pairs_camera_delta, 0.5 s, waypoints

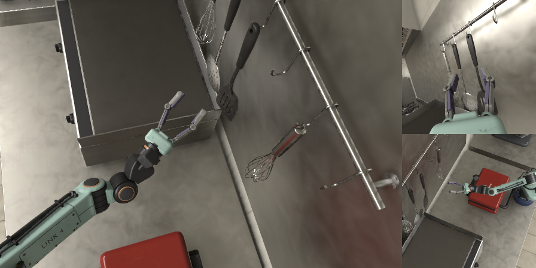R -23 -52 629, 63 -77 4, 77 62 -16, 46. Camera 1027, 13 -40 -91

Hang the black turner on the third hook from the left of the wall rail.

done
